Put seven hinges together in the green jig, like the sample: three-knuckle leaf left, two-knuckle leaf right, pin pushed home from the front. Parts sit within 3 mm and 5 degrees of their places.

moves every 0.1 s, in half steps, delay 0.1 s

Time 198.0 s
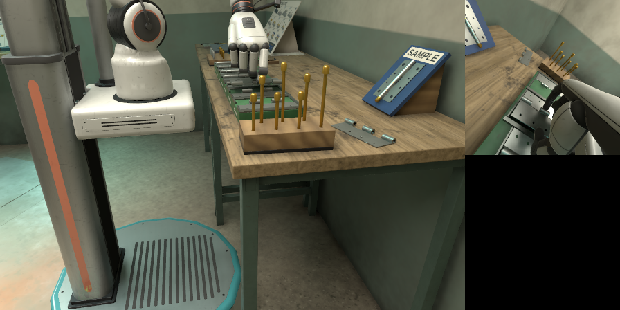C525 R517556493501600508514508401029t522531658i524600657m509564589r486561580l469559572e441425469

hold
hold
hold
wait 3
R498502498502504498500
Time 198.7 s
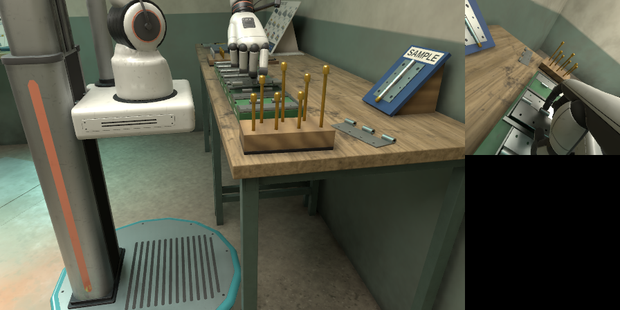C525 R517556493501600508514508401029t522532658i524600658m509564589r486561580l469559572e441425469

R498506500504506498500
R498512498504506498500
R498516498504504498500
R498518498
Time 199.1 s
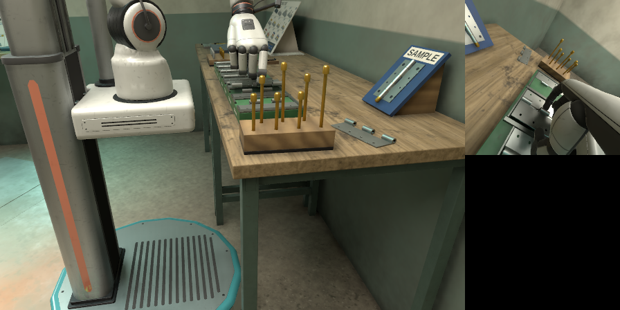C525 R517558494502600510511509401029t522532658i524600658m509564589r486561580l469559572e442425470

R498516498
R498512496
R498508496t503516494i501488496
R498500498t501505498i500496499
